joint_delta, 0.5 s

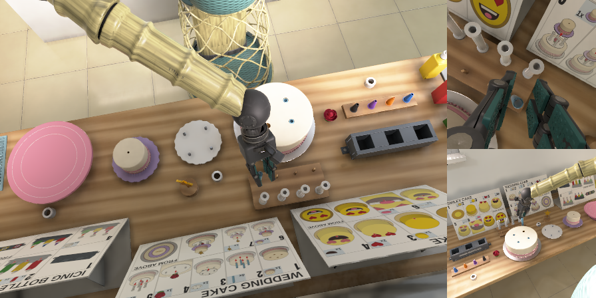R joints 125 28 46 99 -85 -47 57, 865 -103 129, 42 5 -91, 15 -99 1, 27. Torso joints 545. Base. Camera 1046 -216 915, -33 3 -94, 25 97 -6

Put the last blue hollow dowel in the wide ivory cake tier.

R491498497497492510500473 B500500500
